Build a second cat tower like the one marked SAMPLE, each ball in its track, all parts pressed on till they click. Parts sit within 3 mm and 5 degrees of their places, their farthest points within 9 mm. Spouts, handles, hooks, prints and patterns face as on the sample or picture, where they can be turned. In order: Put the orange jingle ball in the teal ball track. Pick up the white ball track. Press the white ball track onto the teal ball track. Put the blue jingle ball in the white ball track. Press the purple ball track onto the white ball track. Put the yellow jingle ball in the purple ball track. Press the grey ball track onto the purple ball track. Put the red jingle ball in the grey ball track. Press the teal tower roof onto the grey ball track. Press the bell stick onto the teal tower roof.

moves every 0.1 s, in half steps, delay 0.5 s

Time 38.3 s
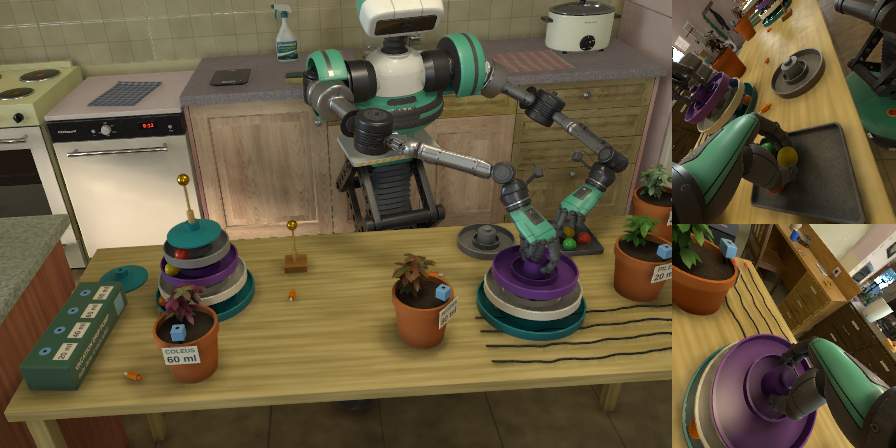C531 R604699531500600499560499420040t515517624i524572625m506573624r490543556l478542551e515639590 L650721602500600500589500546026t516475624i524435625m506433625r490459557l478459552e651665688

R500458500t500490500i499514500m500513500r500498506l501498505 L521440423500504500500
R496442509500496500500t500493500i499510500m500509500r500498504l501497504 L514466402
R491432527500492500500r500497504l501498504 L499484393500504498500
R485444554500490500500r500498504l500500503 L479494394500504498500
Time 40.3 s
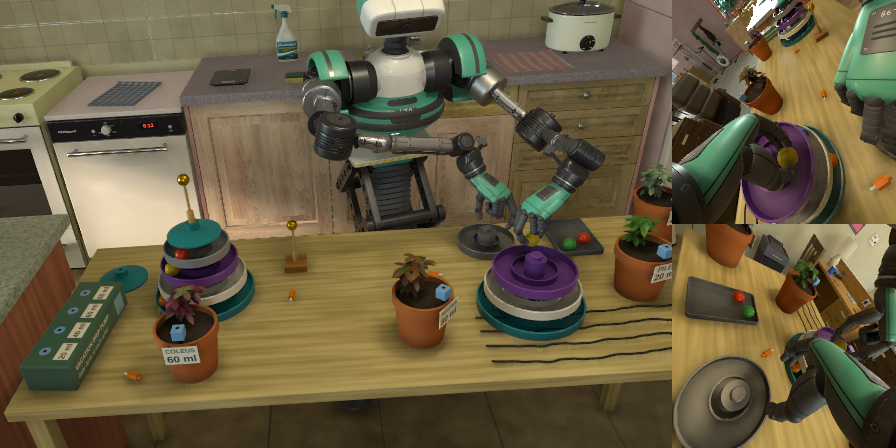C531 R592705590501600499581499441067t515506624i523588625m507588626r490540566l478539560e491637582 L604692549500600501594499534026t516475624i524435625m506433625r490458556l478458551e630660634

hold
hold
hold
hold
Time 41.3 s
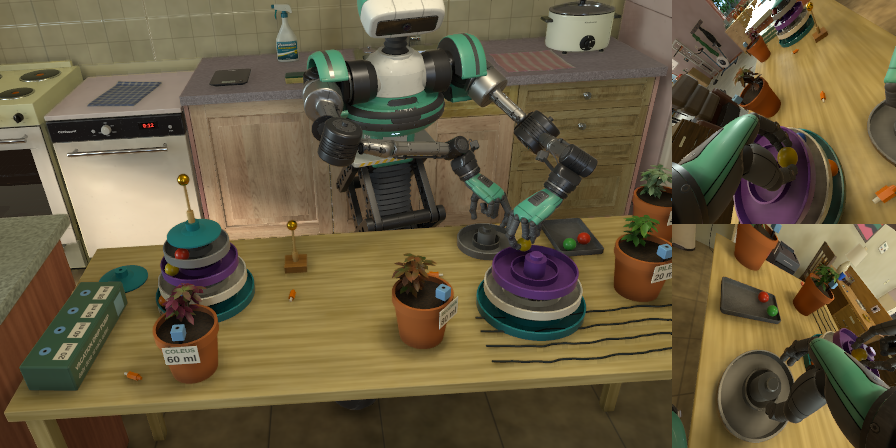C531 R592711600501600500584499446067t515506624i523588625m507588626r490540566l478539560e494641583 L602695549500600500594500533026t516475624i524435625m506433625r490458556l478458551e629662635

R498552508t500507501i500494501m500495500 L493530504t500497500i500501500m500502500
R498550508m500495499 L495530503t500501500i500499500m500499500
R501536504t500503500i500496500m500495500 L498520501i500498500m500498500
R500520500t500502500i500496500m500495500 Lt500501500i500498500
R500510500t500503499i500495499m500495500 L500498500t500502500i500497500m500498500
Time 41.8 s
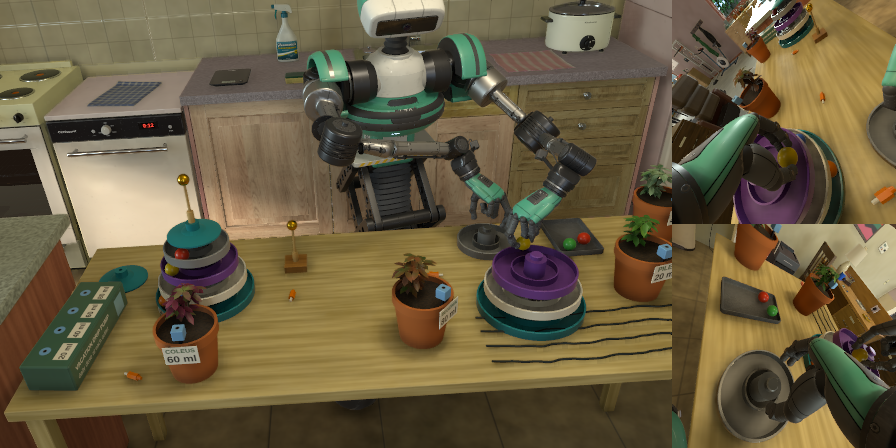C531 R592711600501600500584499446067t515506624i523588625m507588626r490540566l478539560e494641583 L601694550500600500594500533026t516475624i524435625m506433625r490458556l478458551e629663635

Rt500503500i500495500m500495500 L500490500t500507500i500492500m500493500r500501502l500501501
Rt500504500i500495500m500495500 L500486500i500492500r500503503l501502505
Rt500504500i500495500m500495500 Lt500504500r500501506l500501503
Rt500499500i500495500m499500500 Lr500501504l501501505
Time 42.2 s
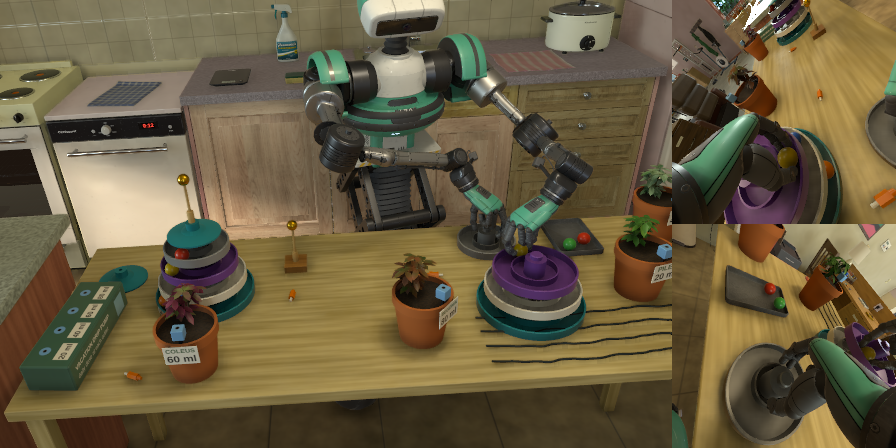C531 R592720601500600500584500446054t515512625i523581626m507582625r490540566l478539560e495646585 L601700550500600501594500533030t515477625i524433625m506431626r490458556l478458551e628665636

Rt500507499i500497499m500497499 Lr500500503l500500503
Rt501524495i499490498m500489497r500500498l501500498 Lr500500502
Rt503538489i498484496m500483494r500500497 L500496502t500501500i499498500m500498500r500500502l500500502
Rt504541486i498480495m499480493r500500497l501500497 L501476502500494500500t500505500i499494500m500495500r500500502
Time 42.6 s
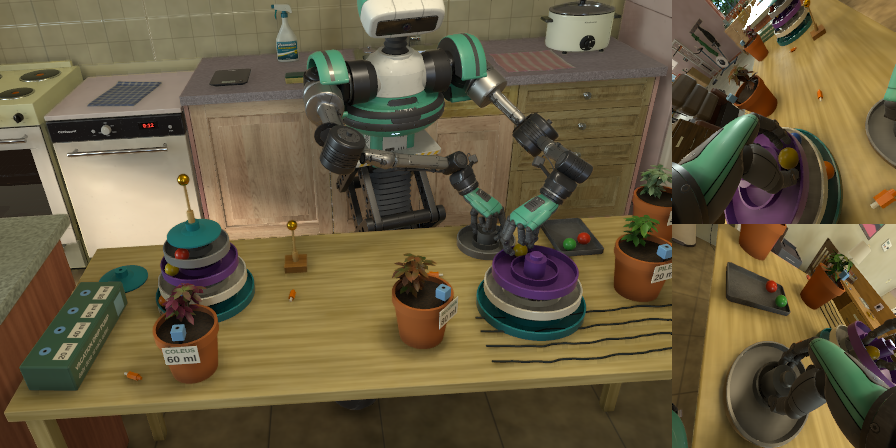C531 R592722601500600500584499446045t515516625i523575626m507576625r490540566l478539560e495647585 L601699550500600500594500533042t515482625i524426625m506425626r490459558l478459553e628665636

R500494502t504541485i498479494m499478492r500500497 L506458508500486500500r500500502
R498472501500502500500r500500497l500500498 L519452523500478500500i500497500r500500502l501501501
R496446499500504500500r500500497l500500498 L531458541500472500500
R489422493500506500500r500500497l500500498 L546476555500468500500
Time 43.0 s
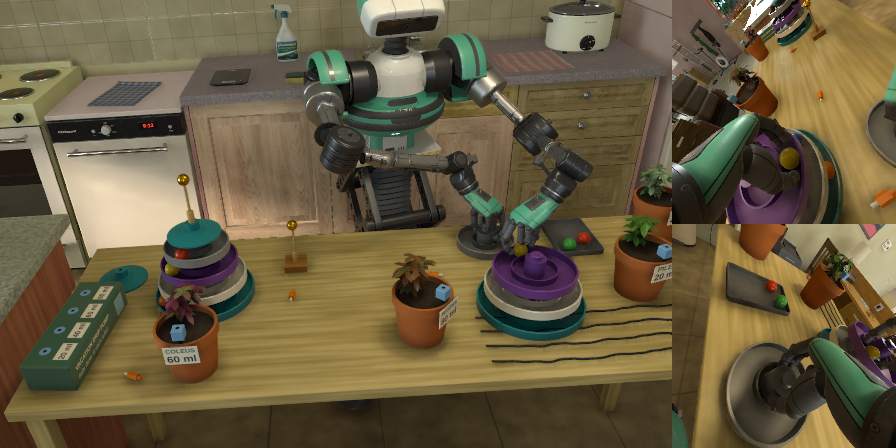C531 R592722601500600500584499446041t515517624i524573625m506574625r490540565l479539559e495647585 L601698550500600500594500533045t515484625i524424625m506423626r490460563l478460557e628665636

R482406489500508500500 L557498563502466500500
R466404477500508502500i497479494r500501498l500501498 L560512564502466500500
R452410468501508502500 L561520560502466500500
R441426455502508500500 L565526555502464500500
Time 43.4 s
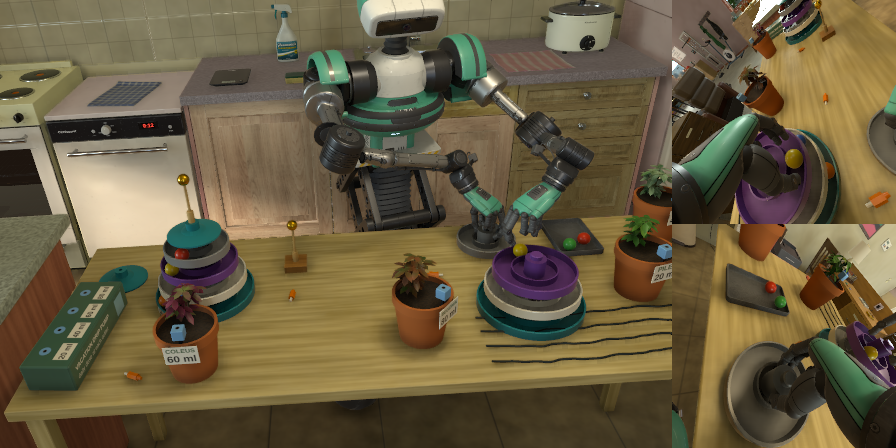C531 R592719601501600500584499445039t515519624i524572625m506574625r490540561l479540556e495646584 L603691552500600500591500542055t515488625i523418625m506419626r490460565l478460559e632664639

R434440443500508500500r499501499l500501498 L568528552500464500500e534490589
R432452432500508502500 L569528548500466500500e531484584
R434460424500508502500 L572530544500466500500
R442468418500508500500r500501499 L572534540502464500500
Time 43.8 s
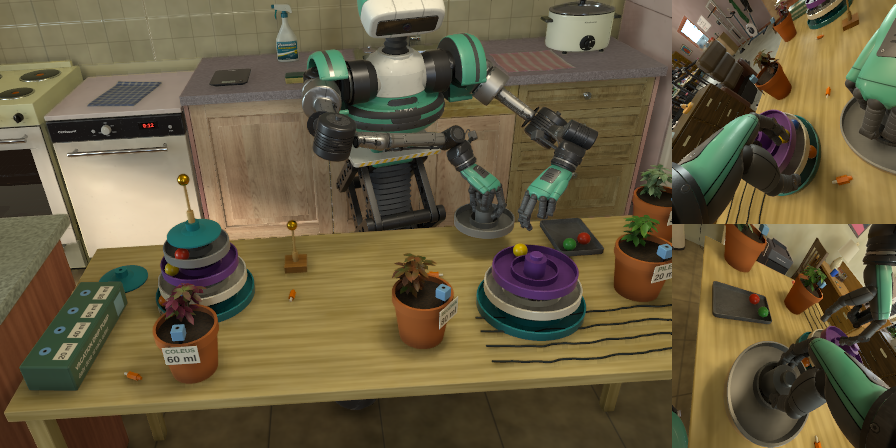C531 R588701599501600500581499441039t515519624i524572625m506574625r491540558l479540553e489636582 L614689565500600500577500564055t515488625i523418625m506418626r490460566l479461559e643668656

R452468410500508500500 L573534538502464500500
R468472404501510502500 L572538540500464500500
R487474400500510502500 L570538542500466500500
R515480403500508500500 L566540543500466500500
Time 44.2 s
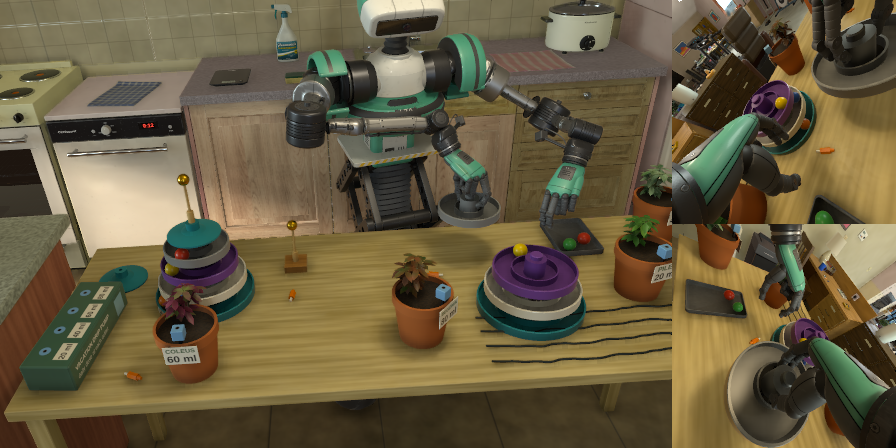C531 R574687587501600500577499436039t515519624i523572625m506574625r490541557l478541551e472628582 L629695577500600500557500582055t515488625i523418625m506418626r490460566l479461559e650666676

R543484410500508500500 L560542541500468498500
R567492422500508500500 L543540533500474498500
R582498434498508500500 L528534521502480500500
R592504444498508500500 L512520511
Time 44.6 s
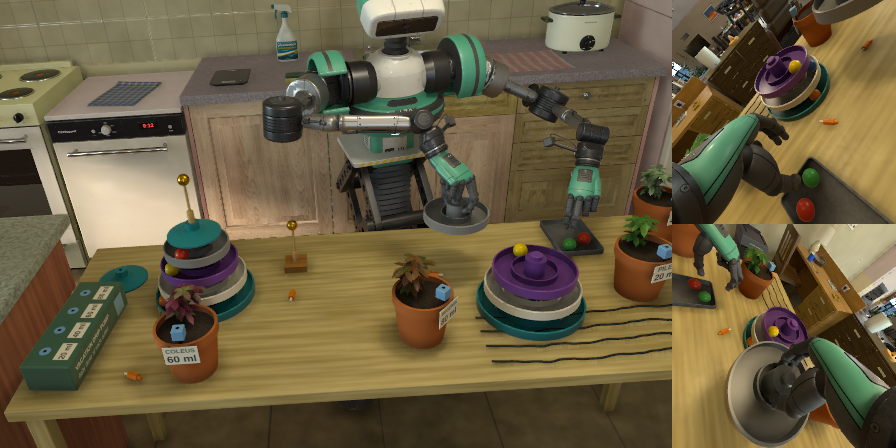C531 R564680567500600500572500431039t515519624i523572625m506574625r490542556l478541551e460625584 L645702585500600500533500594055t515488625i523418625m506418626r490460566l479461559e653661691

R596506451498510500500 L503506503
R598508460498510500500 L500498500500500498500
R595512466498508500500
R578516476498506500500
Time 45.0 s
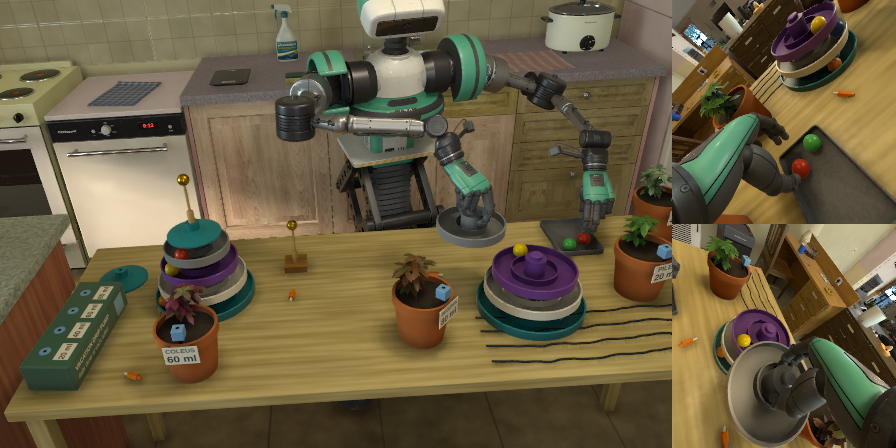C531 R571677547500600501568501427039t515519624i523572625m506574625r490542556l478541551e471625582 L657711594500600500510500599055t515488625i523418625m506418626r490460566l479461559e654656701

R555516485498504500500
R529512493
R510504500499502498500
hold
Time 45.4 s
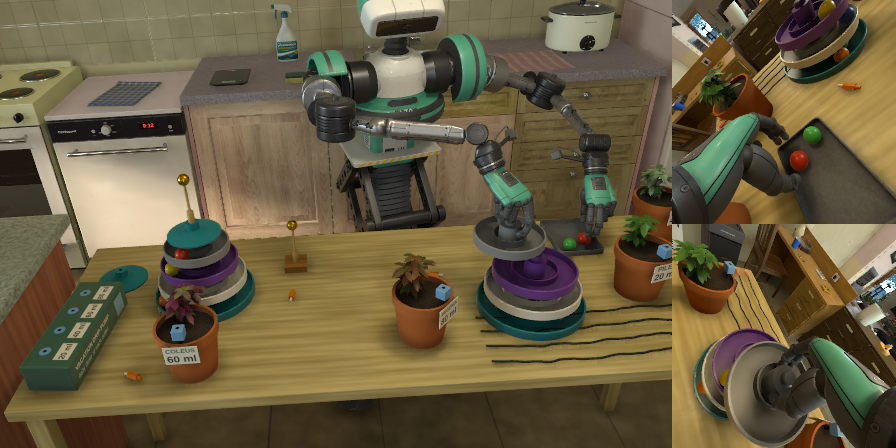C531 R591678536499600501563501422039t515519624i523572625m506574625r490542556l478541551e495626583 L659714595500600501506499600055t515488625i523418625m506418626r490460566l479461559e654656702

hold
R502510500 L498522501498500501500t500496500i500503500m500503500
R504520501 L497542503t500494500i500505500m500506500
R501522502 L498542501i500505500
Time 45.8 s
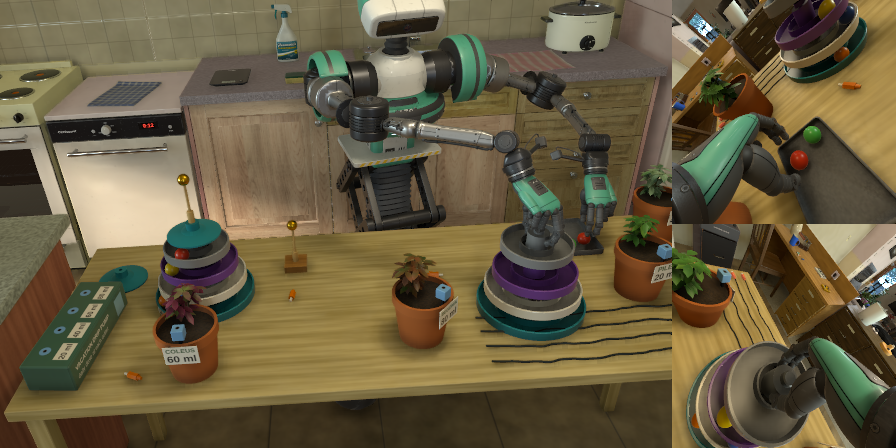C531 R603681531499600501561501421039t515519624i523572625m506574625r490542556l478541551e512629588 L659714595500600501506499600055t515488625i523418625m506418626r490460566l479461559e654656702

R500520502 L500528500t500495500i500505500m500506500
R500526500 L500516500t500496500i500505500m500506500
R500530500 L500508502t500496500i500505500m500506500
R500534502 Lt500495500i500505500m500506500
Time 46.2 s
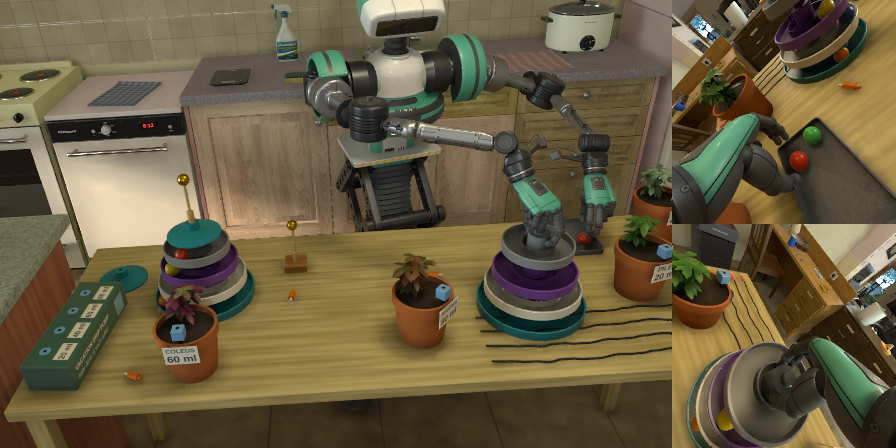C531 R604682532500600500560500420039t515519624i523572625m506574625r490542556l478541551e512630588 L659715595500600500506500600054t515488625i523419626m506419626r490460566l479461559e654657702

R500546500 Lt500495500i500505500m500506500
R500546500 L501504496t500495500i500505500m500506500
Lt500499500i500505500m500501499
R500544500 Li500506500
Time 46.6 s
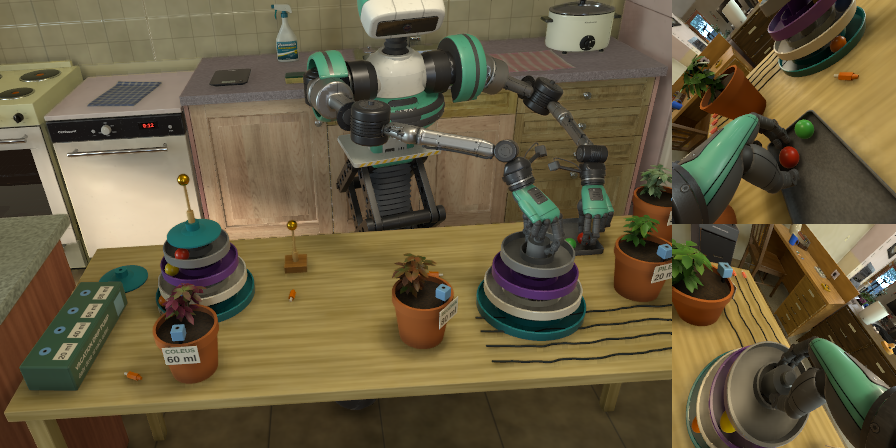C531 R604687532500600500560500420039t515519624i523572625m506574625r490542556l478541551e513632588 L659722595499600500506500600040t515481625i523426626m506427626r490460566l479461559e652660702

Lt500497499i500501500m500502499
R500540500t503532491i499485496m500485496r500501500 Lt500489498i500502499m500505499r500500499
R500526500t501511498i500495499m500495499 Lt501484496i499504498m500507498r500500497l500500497
R500510500t500499500i500501500m500500501r500499500 L503498495i499506498m500508498
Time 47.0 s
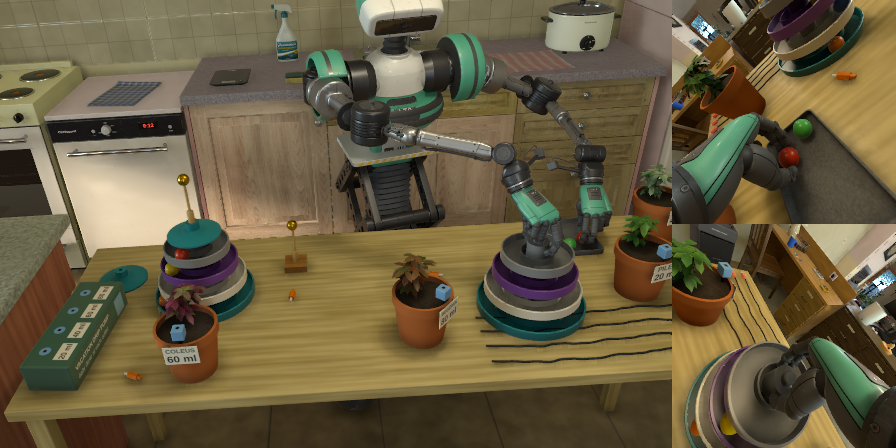C531 R604688532502600499560498420039t515518624i523571625m506573624r490542556l478541551e513633589 L658722596500600499506501600029t515477625i523432626m506433626r490460566l479461559e652660702

R500506500t500499500m500501500r500499500 L503474497t501485496i499507498m500508497r500500497l501500497
R500504502t500499500i499502500m500501500 L499446496500504500500t501485496m500509497r500500497l501499498
R498498501t500499500i500502500m500502500 L487418493500510500500t501484496l501499498
R498490501t500495500i500506500m500506500r500500501l500499501 L472404487500516500500r500500497l500500498
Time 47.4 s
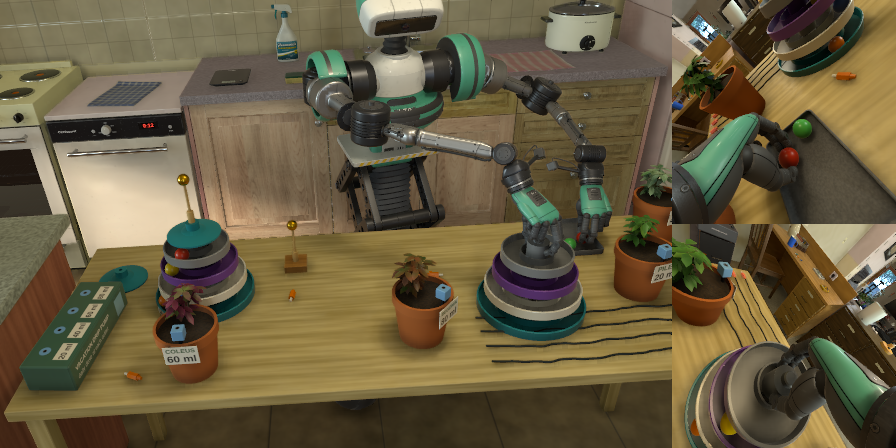C531 R604688532501600499560498420039t515518624i523571625m506573624r490542556l478541551e513633589 L658722596500600499506501600028t515477625i524434626m506433626r490460566l479461559e652661702

R500466502t500492500i500509500m500511500r500498503l501498503 L451412474500520500500i499508498l500500498
R500440500500502500500t500495500m500508500r500499506l501498505 L431428463500522500500t501483496m500510497r500499497l500500498
R496414499500508500500m500502500 L416446455500520500500t501482495m500510496l500499498
R489394502500514500500t500501500i500502500r500500503 L409460453500520500500
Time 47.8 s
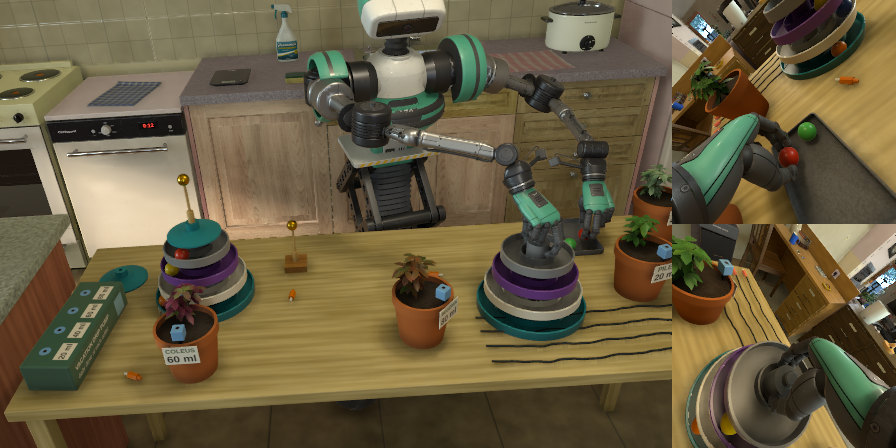C531 R604688532500600500560500420044t515515624i523573625m506575625r490542556l478541551e513633588 L659717595500600500507500600027t515475624i524434625m506434626r490460562l479460556e653657702

R478384507500518500500r500500502l500500502 L405468452500520502500r500499499l500499499
R463388509500518502500r500500502 L403470452500520502500
R439402512500518502500r500500502l500500502 L402468453498520500500
R418420517502518500500r500500502l500500502 L404466454498520500500r499499499l500499499
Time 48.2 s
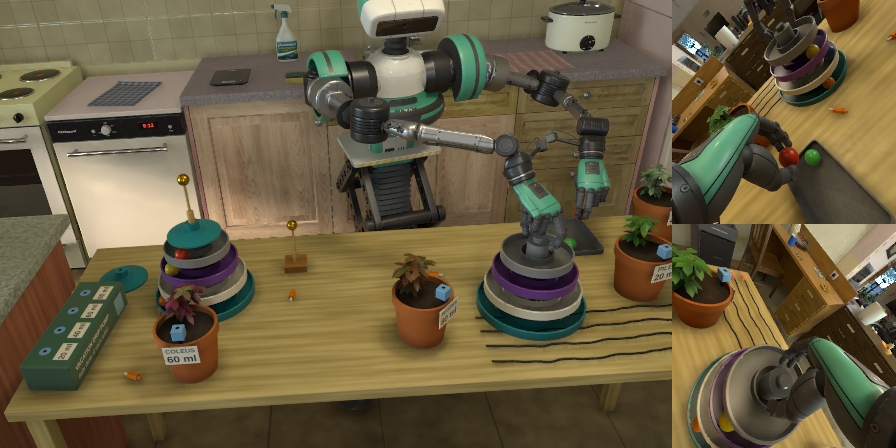C531 R604681532500600500560500420059t515509624i523582625m506585625r490540560l479539554e512629588 L649698590500600500521500598026t515475624i524435625m506434626r490460559l479460553e656653697

R400446521502518500500r500500502 L407462451500520500500
R389466524500518500500 L413460444500520500500
R384484527500518500500 L422464432498520500500
R382496529501518502500 L433470422498520500500
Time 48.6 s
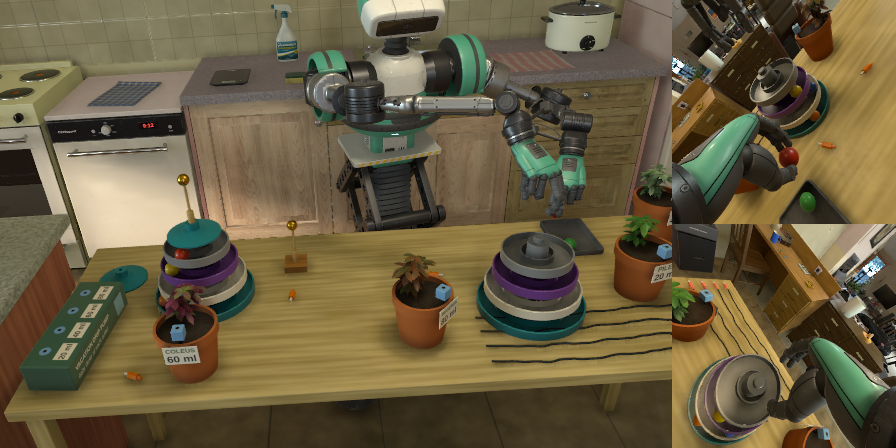C531 R599657533500600500550500413059t515510624i523584625m506584625r490540563l479539557e509617588 L628691579499600500535500594026t515475624i524435625m507434626r490459557l478459552e653663681

R382502529501518502500 L448480411498520500500
R382506529501518502500 L463494407498518501500
R384506529501518502500 L479514427498514501500
R384508529502518500500 L491526454498510500500
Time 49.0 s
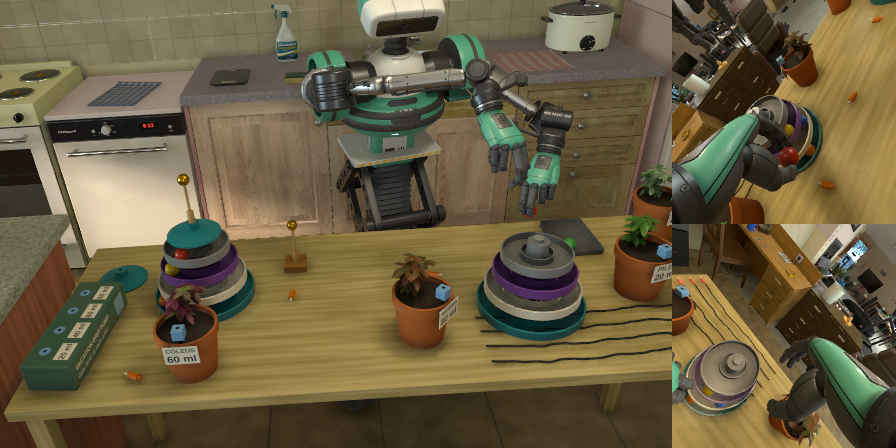C531 R579644537501600499537499407059t515510624i523584625m506584625r490540566l478539559e488609585 L608683568500600500549500587026t515475624i524435625m507434626r490458556l478458551e646667662

R383508531502518500500 L499520479
R383506533503518503500 Lt502482495i498509497r500499500
R383506533503516503500
R383506531502518500500
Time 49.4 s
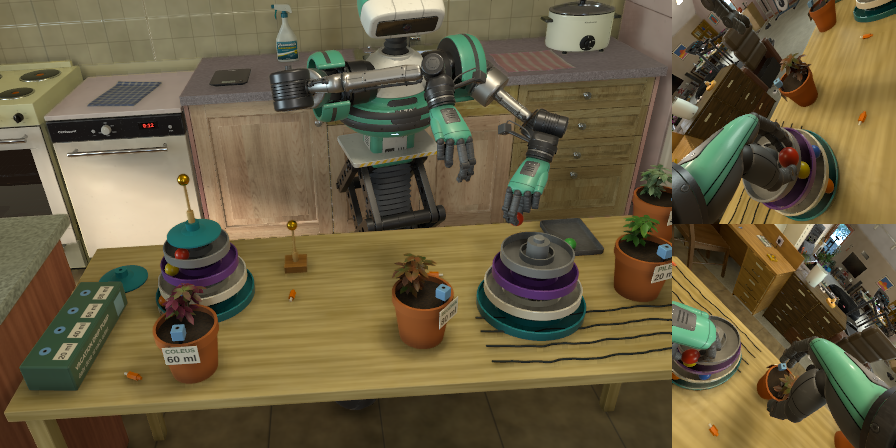C531 R554644544501600499524499403059t515510624i523584625m506584625r490540566l478539559e464609586 L596679549500600500561500579026t515475624i524435625m507434626r490458556l478458551e634664640

R384508529502518500500
R384508529501518502500
R384506529501518502500
R381506531501518502500
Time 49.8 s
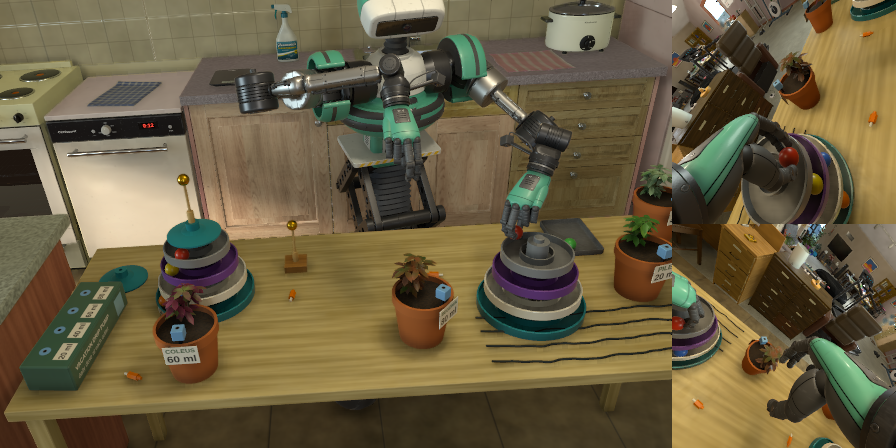C531 R528645550500600499510499401059t515510624i523584625m506584625r490540566l478539559e443612594 L594682543500600500565500576026t515475624i524435625m507434626r490458556l478458551e630663636

R382506529501518502500 L500500500
R384506529502518500500
R384506527502518500500
R382504527501518502500e474542599
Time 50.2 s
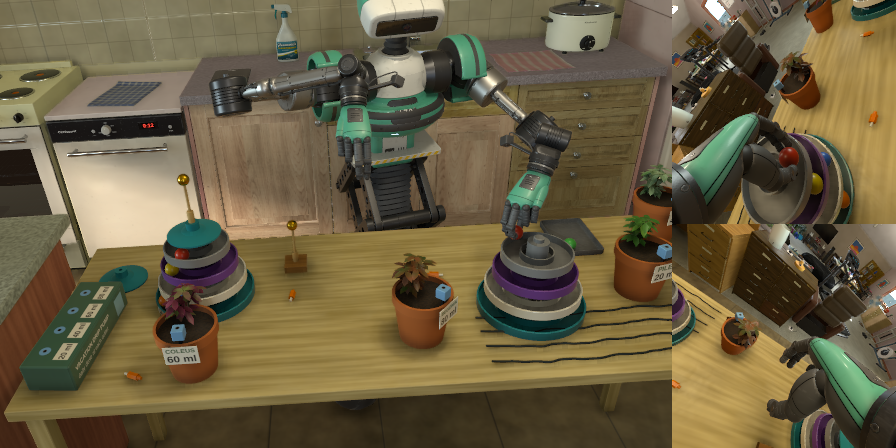C531 R503646557501600499497499400059t515510624i523584625m506584625r490540566l478539559e425618609 L595682543500600500565501576026t516476624i524435625m507434625r490457556l478458551e630663636

R382504527501518502500e484546593 Le500502500
R385504525500518500500e493548589
R386502521500518500500e499538580
R384504521501518502500e503530573
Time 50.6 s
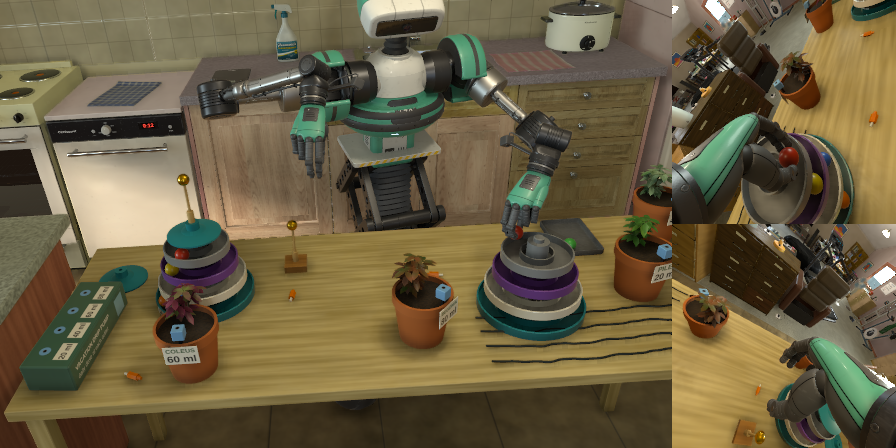C531 R478647563500600500484500401059t515510624i523584625m506584625r490540566l478539559e412627630 L595683543500600500565501576026t516476624i524435625m507434625r490457556l478458551e630663636

R382504521501518502500e508526562
R382504519500518500500e510524550
R383502515500518500500e509518539
R383502515500518502500e508512535
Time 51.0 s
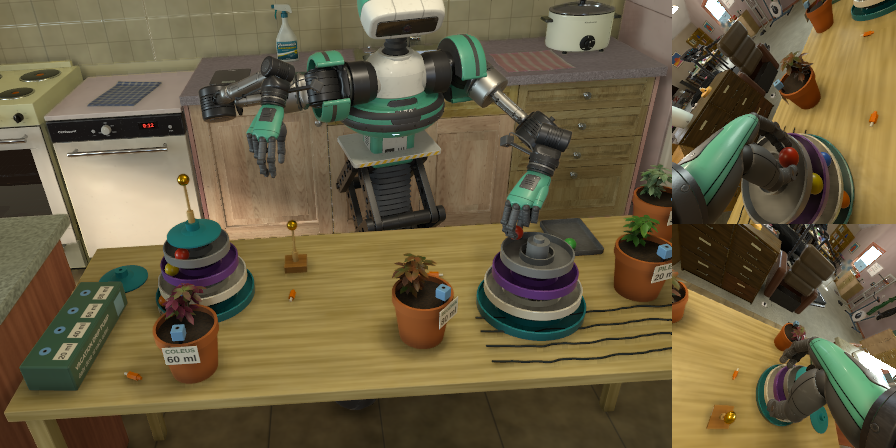C531 R452648569501600500470500404059t515510624i523584625m506584625r490540566l478539559e408637651 L595682543500600500565501576026t516476624i524435625m507434625r490457556l478458551e630663636

R384504513500518502500e506504526
R382506510500518502500e504502517
R383510506500518502500e501498504
R382512502500520502500e499496498
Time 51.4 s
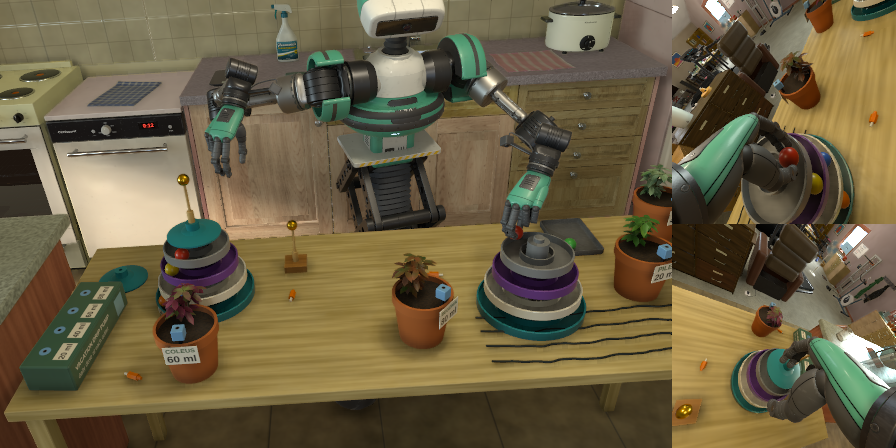C531 R426649574501600500458500409059t515510624i523584625m506584625r490540566l478539559e410643665 L595683543500600500565501576026t516476624i524435625m507434625r490457556l478458551e630663636

R385518499500520500500e497496489
R387526497500518500500e496494485
R390540496500518502500e497496487
R397554493500518502500e496492485
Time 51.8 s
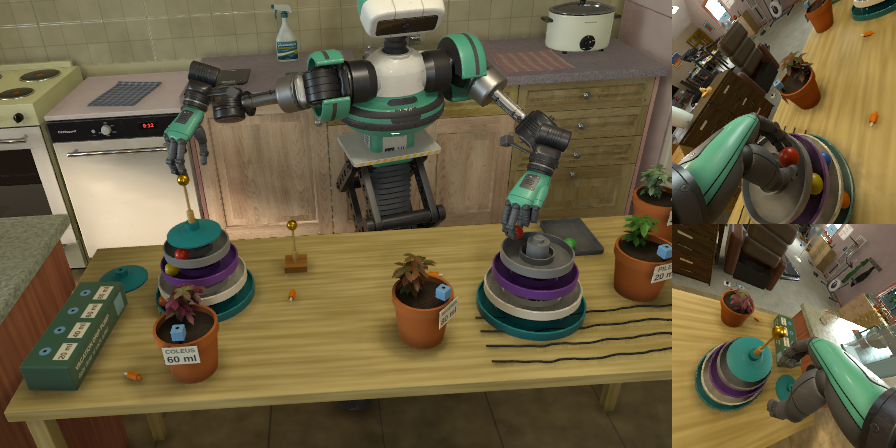C531 R401651577500600500446500416059t515510624i523584625m506584625r490540566l478539559e411645670 L595683543500600500565501576026t516476624i524435625m507434625r490457556l478458551e630663636

R407568492498518501500e497500485
R420582491497518503500e498506483
R434596490499518504500e498506483
R449604490500518502500e500508484
